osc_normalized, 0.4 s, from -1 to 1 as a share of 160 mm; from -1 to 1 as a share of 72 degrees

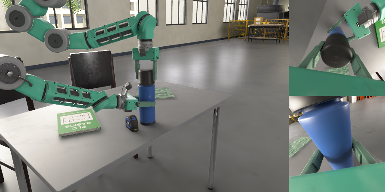R 375 369 839, 69 71 -18, 72 -70 1, 74. L 365 359 953, 0 0 -100, -100 9 -1, 71. Base. Camera 692 -605 1202, -31 90 -31, 95 32 -2

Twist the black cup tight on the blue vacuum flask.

[0.002, -0.004, -0.001, 0.003, -0.001, 0.001, -0.72, -0.003, -0.002, 0.001, 0.001, 0.001, 0.004, -0.70, 0.000, 0.000, 0.000]
